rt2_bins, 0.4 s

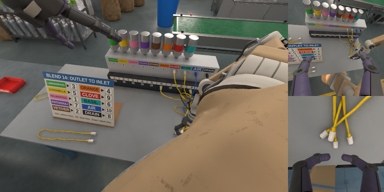R 62 -366 58, -15 31 -94, -89 -45 0, 26, tips 0 -22 130, 0 21 131. L 365 -166 555, 11 -57 -82, -83 -51 25, 126, tips 0 75 146, 0 -74 147. Base. Head -45 52. Camera 67 -57 704, 43 -43 -79, -71 -71 0

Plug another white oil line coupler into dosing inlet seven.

0 128 130 125 128 128 134 202 128 128 128 128 128 128 128 128 128 128 128 128 0 128 128 128 128 128 128 128 128 128 128 128
